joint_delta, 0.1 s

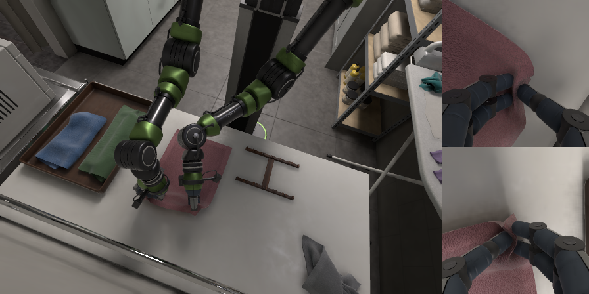R joints -5 38 55 20 -83 96, 717 -179 912, 10 -34 -94, -9 -94 33, 0, tips 0 -12 145, 12 5 147, -12 3 146. L joints -32 30 59 -59 -60 -105, 698 -20 908, 36 16 -92, 84 38 39, 2, tips 0 10 146, 12 -10 147, -12 -9 147. Torso joints 694. Base. Camera 859 59 1628, -48 -8 -87, -32 94 9

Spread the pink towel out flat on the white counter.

R492544412473535485500t500516493i500488494m500490495 L502527437453510554498t500482492i500514494m500513495 B500500500
